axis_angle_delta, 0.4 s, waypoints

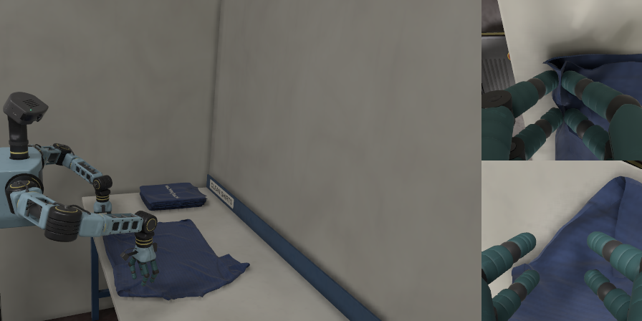R 453 -357 888, 0 0 -100, -38 92 0, 40, tips 18 -28 131, 19 28 131, -19 28 131, -19 -28 131. L 377 240 827, 0 0 -100, 100 -3 0, 0, tips 19 6 132, 19 -9 133, -19 -5 133, -19 10 132. Base. Camera 164 -1727 1750, 41 87 -27, 91 -40 9

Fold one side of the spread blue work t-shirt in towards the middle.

right position: 0.2 1.8 0.9; rotation: 0.00 0.01 1.00 19.3; gripper: 4.1; thumb: 0.0 0.0 0.0; index: 0.0 0.1 0.0; middle: 0.0 0.0 0.0; ring: 0.0 0.0 0.0
left position: 0.0 0.0 0.0; gripper: 0.0; thumb: 0.0 -1.8 -0.8; index: 0.0 2.5 -1.3; middle: 0.0 2.3 -1.3; ring: 0.0 -2.3 -1.2
base: 0.0 0.0 0.0
